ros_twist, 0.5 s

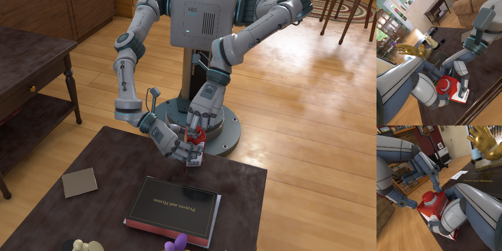R 687 86 80, -38 82 -42, 91 41 -1, 48, tips 16 13 123, 21 77 123, 4 75 123, -12 74 120, -28 74 108. L 685 86 140, 0 0 -100, -95 33 0, 46, tips 15 -17 122, 24 -77 123, 6 -78 123, -9 -31 78, -18 -32 70. Camera 1324 144 683, -76 -10 -64, -19 98 6

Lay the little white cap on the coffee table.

right_twist: {linear: {x: 0.000, y: 0.000, z: 0.000}, angular: {x: 0.00, y: 0.00, z: 0.00}}
right_gripper: {position: 0.033}
right_thumb: {thumb_x: 0.000, thumb_y: 0.000, thumb_z: 0.000}
right_index: {index_x: 0.000, index_y: 0.000, index_z: 0.000}
right_middle: {middle_x: 0.000, middle_y: 0.000, middle_z: 0.000}
right_ring: {ring_x: 0.000, ring_y: 0.000, ring_z: 0.000}
right_little: {little_x: 0.000, little_y: 0.000, little_z: 0.000}
left_twist: {linear: {x: -0.001, y: -0.007, z: 0.000}, angular: {x: 0.00, y: 0.00, z: 0.00}}
left_gripper: {position: 0.017}
left_thumb: {thumb_x: 0.000, thumb_y: -0.030, thumb_z: 0.000}
left_index: {index_x: 0.000, index_y: 0.032, index_z: 0.000}
left_middle: {middle_x: 0.000, middle_y: 0.031, middle_z: 0.000}
left_ring: {ring_x: 0.000, ring_y: 0.000, ring_z: 0.000}
left_little: {little_x: 0.000, little_y: 0.000, little_z: 0.000}
